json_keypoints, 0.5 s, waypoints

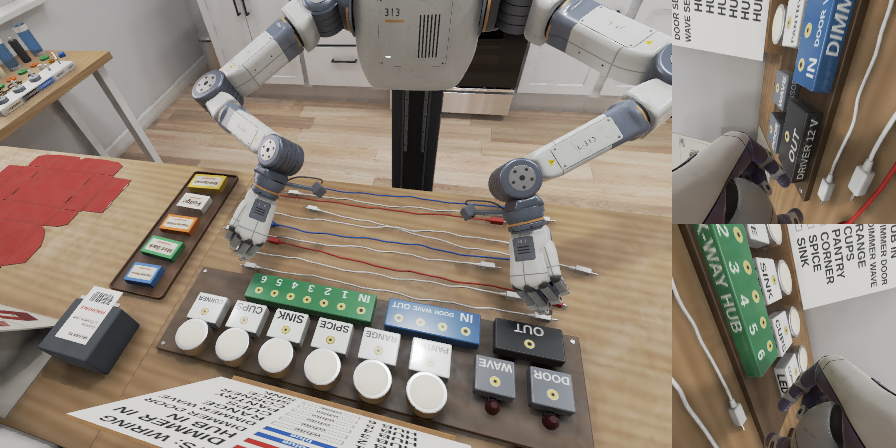R 616 -293 871, 13 -58 -81, 98 20 1, 13, tips 15 27 125, 15 66 125, 6 44 74, -10 41 66, -22 39 60. L 623 307 863, 15 63 -76, -97 23 -1, 13, tips 15 -27 124, 15 -66 125, 6 -44 74, -10 -40 67, -21 -39 60. Base. Camera 1011 91 1485, -61 -25 -75, -25 96 -12
{"right": {"points": [600.7, -224.1, 968.0, 599.8, -296.7, 871.1, 632.2, -290.2, 871.5], "thumb": [14.6, 26.9, 124.5], "index": [15.0, 66.2, 125.5], "middle": [6.2, 43.6, 74.1], "ring": [-9.7, 40.5, 66.1], "little": [-21.7, 39.1, 59.6]}, "left": {"points": [604.4, 231.9, 954.8, 606.9, 311.0, 863.1, 639.1, 303.3, 863.4], "thumb": [14.8, -26.9, 123.9], "index": [15.3, -66.3, 125.3], "middle": [6.2, -43.8, 74.2], "ring": [-9.7, -40.1, 66.6], "little": [-20.9, -39.0, 59.9]}, "base": [0.0, 0.0, 0.000]}

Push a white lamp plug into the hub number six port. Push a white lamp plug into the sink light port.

{"right": {"points": [588.2, -211.5, 908.6, 600.7, -298.1, 824.8, 631.6, -287.4, 824.7], "thumb": [14.7, 26.9, 124.5], "index": [14.7, 66.6, 125.9], "middle": [6.2, 43.5, 74.1], "ring": [-9.7, 40.5, 66.2], "little": [-21.6, 39.1, 59.7]}, "left": {"points": [601.8, 222.7, 908.1, 608.8, 310.6, 825.1, 640.7, 302.0, 825.2], "thumb": [14.7, -26.9, 123.9], "index": [15.1, -66.7, 125.3], "middle": [6.0, -43.7, 73.6], "little": [-20.6, -39.0, 60.0]}}
